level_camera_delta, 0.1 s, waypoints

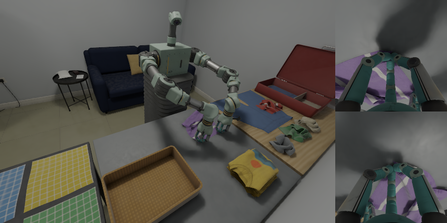R 273 675 596, 1 100 0, -52 1 85, 0, tips 0 -3 146, 10 7 147, -5 4 146. L 427 676 695, 0 100 -1, 52 -1 -85, 0, tips 0 6 147, 7 -4 147, -6 -6 146. Base. Camera 1492, 5 61 79, 100 -8 0

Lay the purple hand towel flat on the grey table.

R498505500501500501543t500530477i464478466m532480468 L500504500502500501544t500468476i464521465m534522467 B500499500
